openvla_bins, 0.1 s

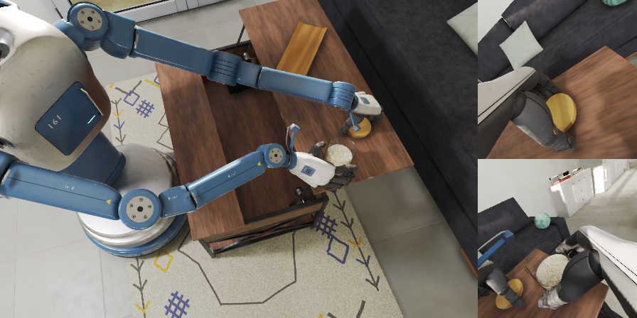R 352 -5 1187, 65 -25 71, 66 65 -37, 119, tips 21 -3 177, 29 136 180, 6 139 178, -18 140 173, -40 140 150. L 485 -130 1332, 7 44 90, -93 35 -10, 120, tips 21 4 176, 30 -137 178, 6 -137 178, -18 -138 173, -38 -133 152. Camera 1830, -7 -45 -89

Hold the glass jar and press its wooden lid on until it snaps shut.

128 128 128 128 128 128 224 128 131 128 128 128 128 128 125 128 128 124 128 128 126 129 128 128 128 128 128 128 214 128 125 128 128 133 128 128 131 128 128 130 128 128 136 132
